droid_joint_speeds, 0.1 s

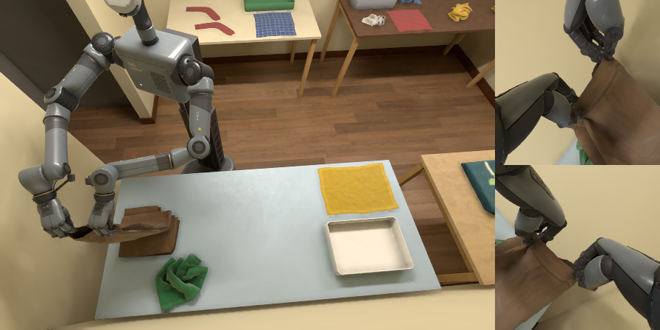R joints 71 29 -59 63 70 -40 0, 779 7 446, 23 13 -97, 68 69 25, 0, tips 16 45 121, 24 54 124, 6 54 123, -13 50 121. L joints 51 31 -50 84 11 -75 63, 729 112 415, 22 13 -97, -96 -14 -24, 1, tips 14 -35 124, 24 -51 125, 6 -54 127, -13 -48 121. Torso joints 909. Base. Camera 720 690 1329, -43 -18 -88, -37 93 0

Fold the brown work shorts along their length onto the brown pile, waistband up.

[0.00, -0.02, 0.04, -0.02, 0.04, 0.03, -0.01, 1.00, 0.000, 0.000, 0.000, 0.000, 0.000, 0.000, 0.000, 0.000, 0.000, 0.000, 0.000, 0.000, 0.04, 0.02, 0.00, 0.01, 0.01, -0.07, -0.07, 1.00, 0.000, 0.000, 0.000, 0.000, 0.000, 0.000, 0.000, 0.000, 0.000, 0.000, 0.000, 0.000, 0.001, 0.000, 0.000, 0.00]
